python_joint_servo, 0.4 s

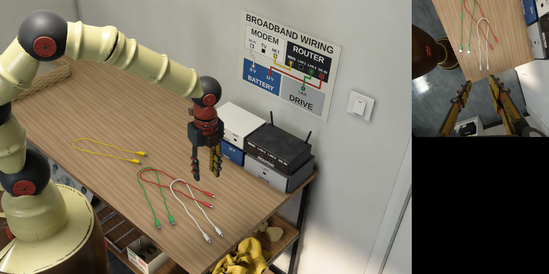R joints 12 -11 46 89 0 55 76, 509 -104 301, 0 0 -100, 100 3 0, 46. Torso joints 273. Camera 24 -1048 1277, 36 69 -62, 89 -45 0
arm.servo_j([0.217, -0.187, 0.806, 1.560, 0.003, 0.957, 1.325])
arm.gripper.move(0.046)
torso.move(0.273)

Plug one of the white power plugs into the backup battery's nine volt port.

arm.servo_j([0.216, -0.190, 0.806, 1.556, 0.003, 0.961, 1.326])
torso.move(0.229)
